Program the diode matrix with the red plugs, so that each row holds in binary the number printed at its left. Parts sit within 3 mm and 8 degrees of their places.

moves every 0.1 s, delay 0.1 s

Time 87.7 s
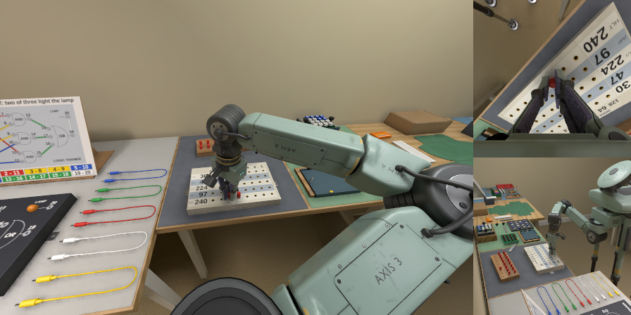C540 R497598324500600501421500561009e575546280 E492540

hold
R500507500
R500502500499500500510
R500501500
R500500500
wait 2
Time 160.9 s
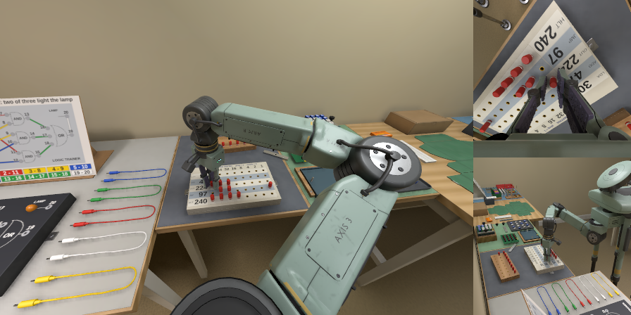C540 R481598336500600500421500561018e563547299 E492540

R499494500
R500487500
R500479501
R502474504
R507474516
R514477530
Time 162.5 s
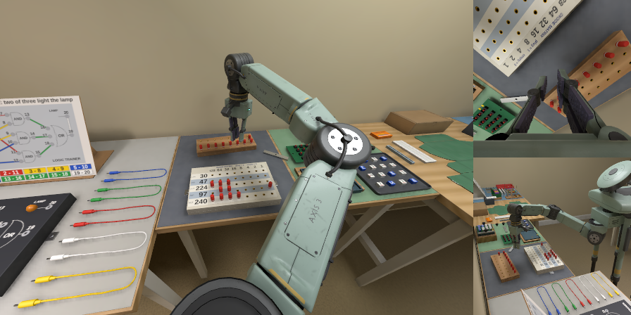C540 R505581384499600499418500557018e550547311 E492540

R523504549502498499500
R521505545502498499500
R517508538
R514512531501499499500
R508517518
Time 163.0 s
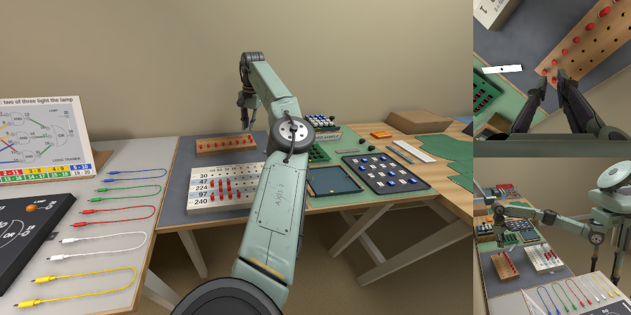C540 R517584409499600499416500555018e525550325 E492540

R503520508
R501517502
R500512501
R499507501
hold
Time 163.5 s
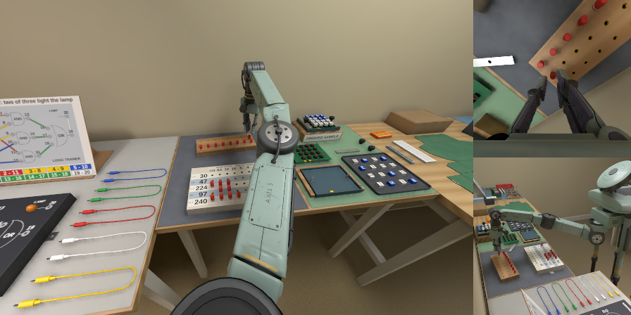C540 R518591412500600500416500554018e526553326 E492540

R501501500
R500501500
hold
hold
R500504499
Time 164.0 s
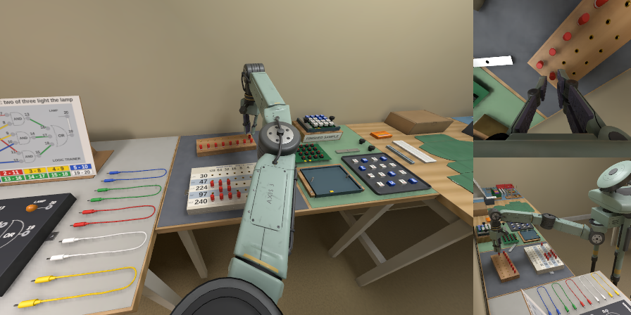C540 R518592413500600500416500555018e527553325 E492540

R499510499
R500514500
R500515500
R501511500
R500508500500500500482
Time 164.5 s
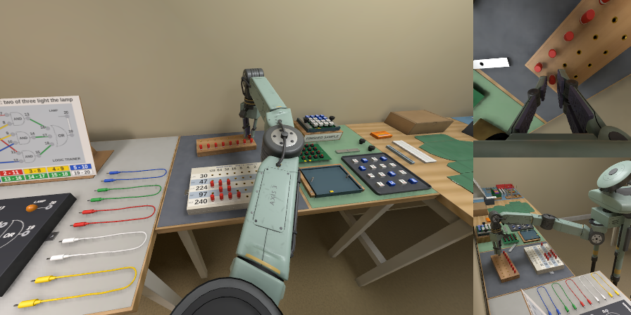C540 R518598412500600500416500555018e530556325 E492540

hold
R500502500
R500501500
hold
hold
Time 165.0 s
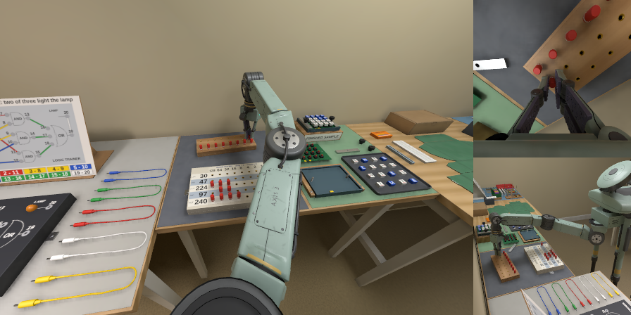C540 R518599412500600500416500555010e531557325 E492540

hold
hold
R500495500
R500489500
R500480500
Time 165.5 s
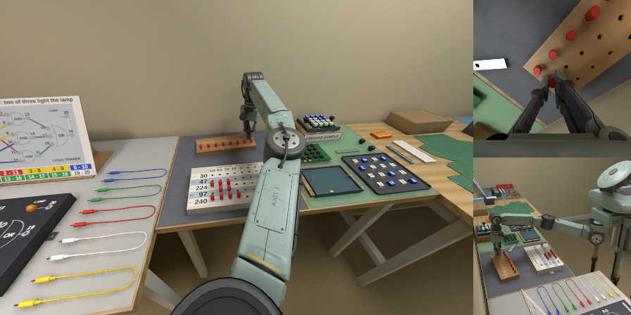C540 R518599412500600500416500555009e530556325 E492540

R500475497
R502472487
R505474475500501500500
R508478462
R508484453500502501500
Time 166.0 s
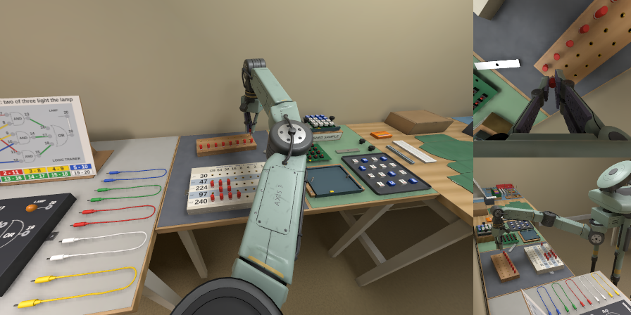C540 R519587407501600500416500555009e534550322 E492540

R509489448499502501500
R509493447498502501500
R510497447498502501500
R510499447499502500500
R510501447499502501500
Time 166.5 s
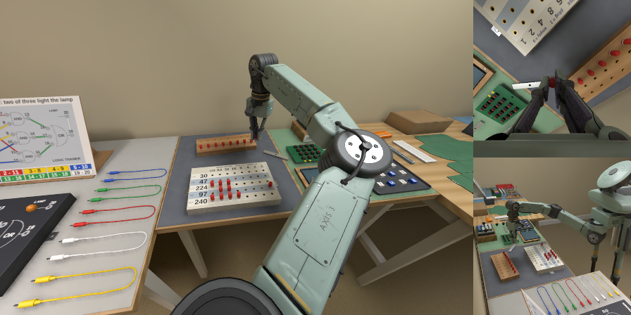C540 R523581382500600501418500557009e559547303 E492540

R509503447499502501500e531499459
R508504451498502501500
R507505455499502500500
R506508464499502500500
R505510472
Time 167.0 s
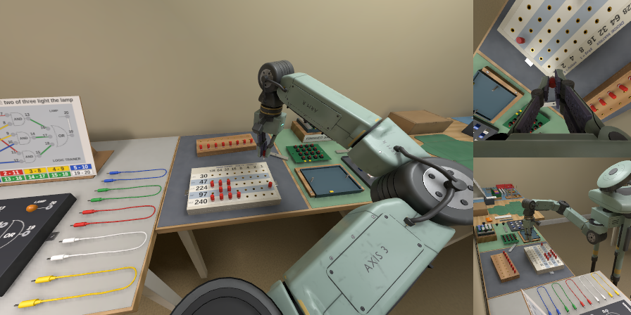C540 R528583354501600501420500560009e576548280 E492540

R503514484
R501517494
R500516500
R500512501
R500507500
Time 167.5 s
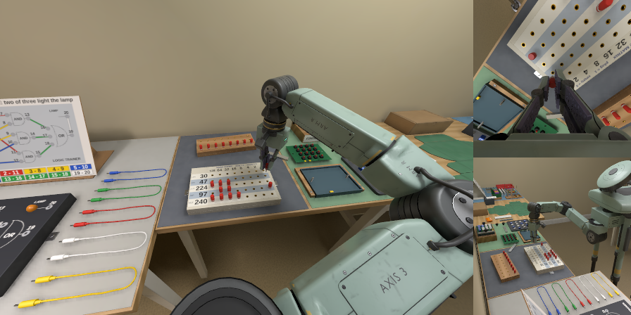C540 R529590349500600500421500561009e579551277 E492540

R500504500
R500503500
hold
hold
hold
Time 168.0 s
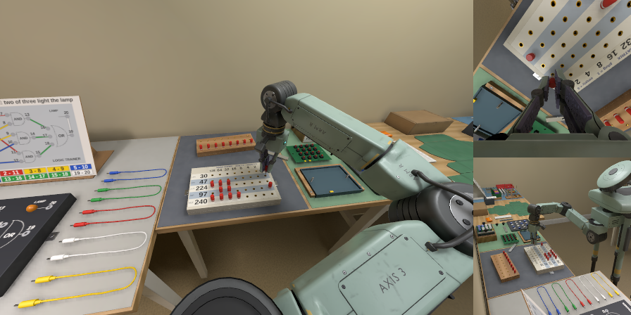C540 R529592349500600500421500561009e579552277 E492540

R500503500
R500506500
R500509500
R500511500
R500514500
R500517500
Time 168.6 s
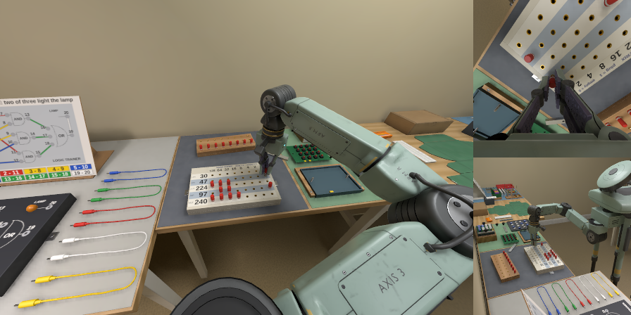C540 R529595349500600501421500561009e580554277 E492540

R500517500
R500517500
hold
R500513500
hold
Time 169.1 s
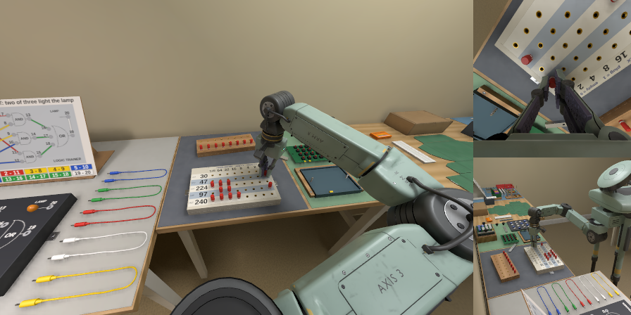C540 R529598349500600501421500561009e580556277 E492540

hold
R500507500
R500502500499501500510
R500501499499501500509
R500500499
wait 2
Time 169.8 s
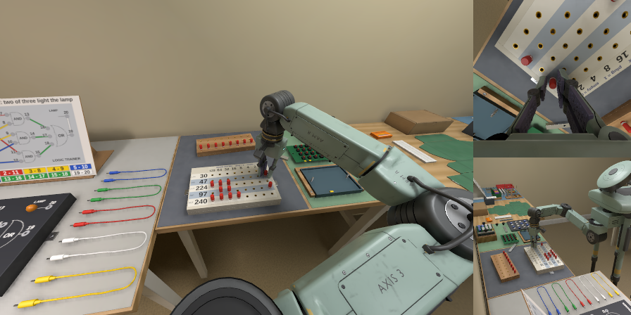C540 R529598349500600500421500562018e580555276 E492540

hold
R500495500
R500488500
R500480501
R497475502
R487474509500499500500
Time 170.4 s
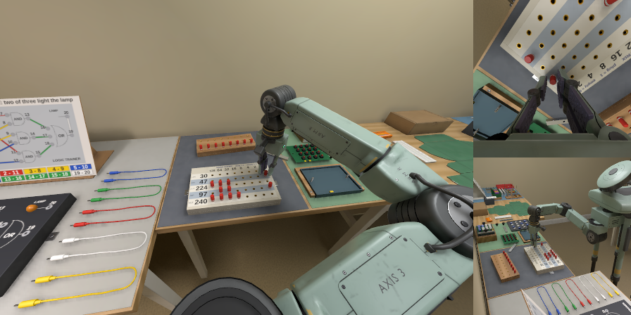C540 R529592349500600500421500562018e579551277 E492540

R475477516
R463482523500499500500
R457487527500499500500
R454492529500498500500
R455496529500498500500
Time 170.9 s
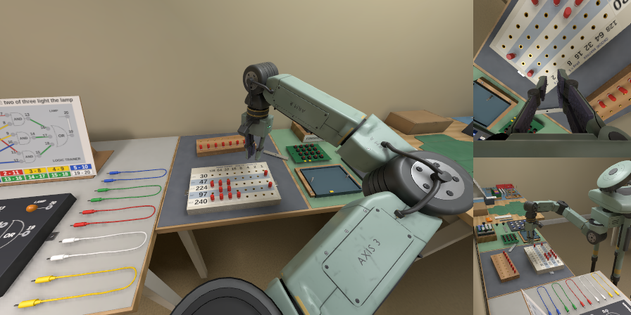C540 R513582359500600500420500560018e566545294 E492540

R454498530
R453499530501498500500
R454501529
R453501530501498501500
R454502530501498501500
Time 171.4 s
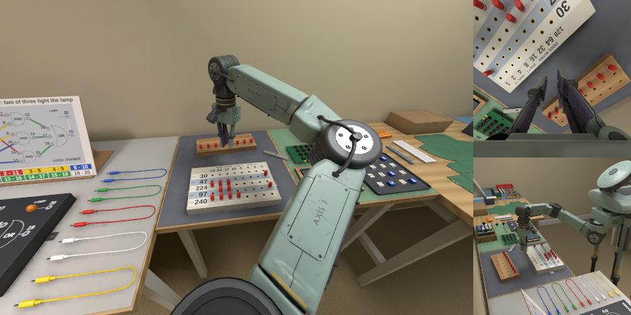C540 R489581374501600499418501558018e546543312 E492540

R454503530501498500500
R457504527501498500500
R461505525
R468508521501499500500
R475511517501499500500
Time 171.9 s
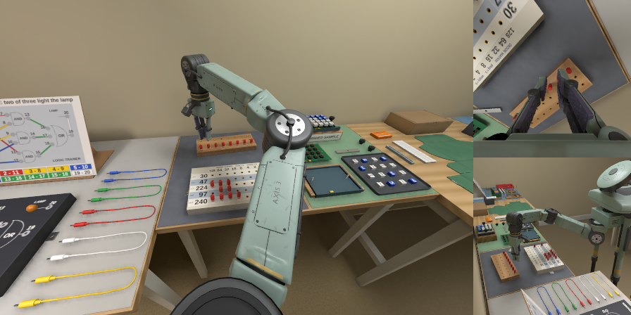C540 R467583388500600499417501555018e523545324 E492540

R485516510
R496519504
R501517501
R501513500
R500507500
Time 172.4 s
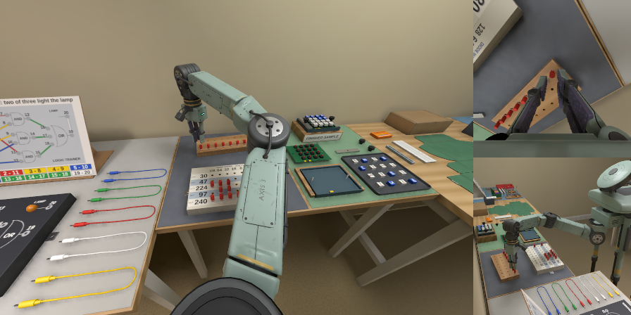C540 R462590392500600500416500555018e520548326 E492540

R500504500
hold
hold
hold
R501504500
R501509500
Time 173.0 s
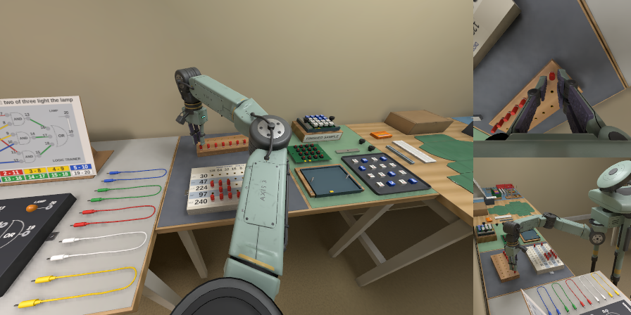C540 R462592392500600500416500555018e521549326 E492540

R500514500
R500515500
R500512500
R500508500500500500482
R500504500
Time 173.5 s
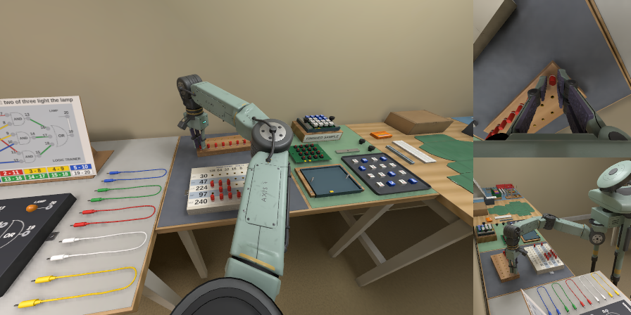C540 R462599392500600500416500555018e522553327 E492540

R500502500
hold
hold
hold
hold
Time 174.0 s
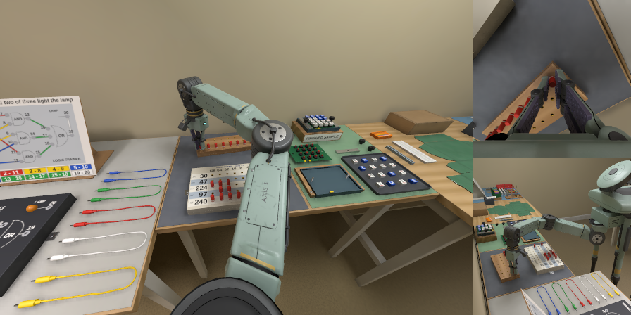C540 R462599392500600500416500555010e523553327 E492540

R500495500
R500489500
R500481499
R502476498
R510473493
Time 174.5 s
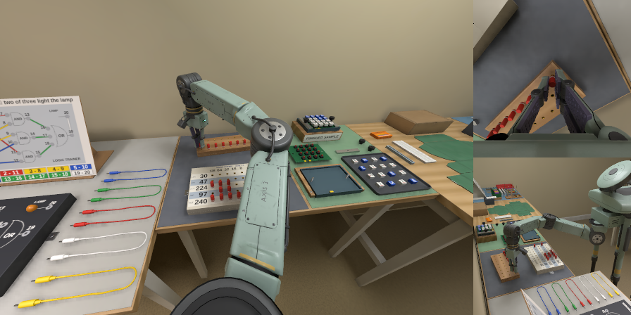C540 R462595392500600500416500555009e522551326 E492540

R520473485
R532478477500501500500
R538484473500502500500
R542490471499502500500e544490475
R542493470499502500500
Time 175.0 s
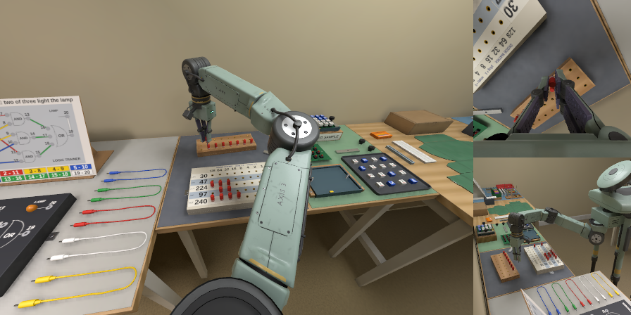C540 R476583382500600501417499556009e539543317 E492540

R543496469499502500500
R543499469499502500500
R543500469498502500500
R542501469
R543502469499502500500
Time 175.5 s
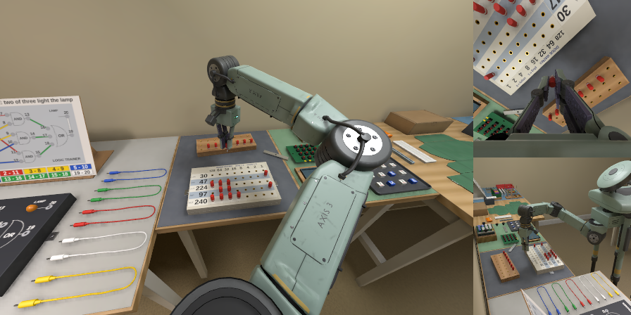C540 R497581366500600501419499559009e560543300 E492540

R543503470
R539504472499502500500
R536506474
R530507479499501500500
R522510485499501500500
